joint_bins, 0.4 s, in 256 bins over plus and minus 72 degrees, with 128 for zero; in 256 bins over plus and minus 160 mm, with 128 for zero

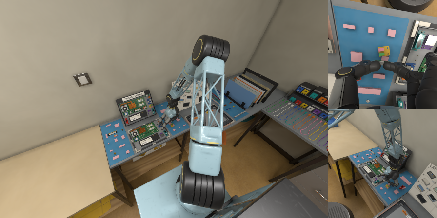R joints 36 49 19 113 -35 24 -88, 613 -201 41, 0 2 -100, -13 99 2, 5, tips 0 -16 157, 30 116 164, 0 12 160, -30 116 165. Torso joints 564. Base. Camera 12 168 935, 62 -30 -72, -44 -90 0

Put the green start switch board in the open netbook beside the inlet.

114 131 129 120 134 132 141 4 128 128 128 128 128 128 128 128 128 128 128 128 128 128 128 128
